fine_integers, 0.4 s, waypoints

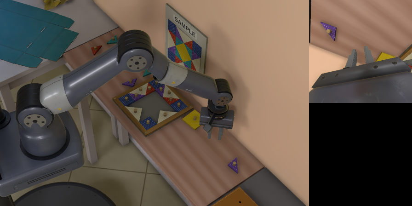R 607 -180 60, 0 0 -100, -81 58 0, 24. Base. Camera -40 -1082 1496, 28 59 -76, 90 -43 -1
60735,-17981,5968,-14350,27945,-57,2444,0,0,0

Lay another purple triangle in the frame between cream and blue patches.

62676,-28847,4972,-14799,27735,-157,2444,-2,-2,0
